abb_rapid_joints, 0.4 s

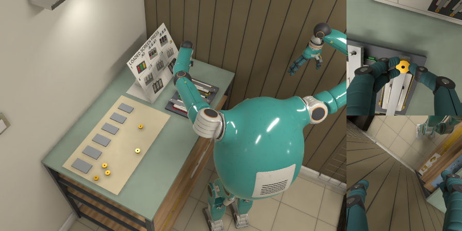R joints -20 110 65 122 -55 106 137, 267 -350 1153, 0 0 -100, 0 100 0, 126, tips 0 -75 146, 12 74 147, -12 74 147. L joints 87 26 -64 35 -101 85 -6, 636 161 861, 0 0 -100, 86 -51 0, 14, tips 0 16 145, 12 -15 146, -12 -14 146. Torso joints 472. Base. Camera -711 571 2262, 60 -15 -79, -23 -97 0
T_ROB_R: MoveAbsJ [-19.9,109.5,65.3,121.8,-55.3,105.9,137.1], vmax, fine, tool0;
T_ROB_R: g_MoveTo 126.1;
T_ROB_R: Set_thumb [0.0,-74.9,145.6];
T_ROB_R: Set_index [11.5,73.6,146.7];
T_ROB_R: Set_middle [-11.5,73.6,146.7];
T_ROB_L: MoveAbsJ [87.5,26.3,-63.8,34.8,-101.4,85.4,-5.9], vmax, fine, tool0;
T_ROB_L: g_MoveTo 13.9;
T_ROB_L: Set_thumb [0.0,16.1,144.6];
T_ROB_L: Set_index [11.5,-15.5,146.0];
T_ROB_L: Set_middle [-11.5,-14.4,145.7];
Set_torso [471.9];
Set_base [0.0,0.0,0.0];

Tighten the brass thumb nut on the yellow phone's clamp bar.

T_ROB_L: MoveAbsJ [87.7,27.4,-66.3,37.1,-99.5,84.6,-57.7], vmax, fine, tool0;
T_ROB_L: g_MoveTo 0.0;
T_ROB_L: Set_thumb [0.0,-4.9,134.3];
T_ROB_L: Set_index [11.5,0.7,139.6];
T_ROB_L: Set_middle [-11.5,2.4,138.5];
Set_base [0.1,-0.1,0.0];
